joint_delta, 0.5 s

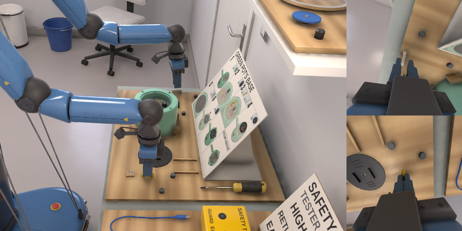R joints -5 24 68 0 -92 -3, 582 -173 47, 1 0 -100, 14 -99 0, 6. L joints 13 28 65 -1 -87 4, 610 340 64, 10 3 -99, 29 -96 0, 18. Torso joints 826. Base. Camera 710 -992 870, -6 81 -59, 99 13 7

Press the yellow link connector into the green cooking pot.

R421513588500400574494 L500500499500500500500 B500500500
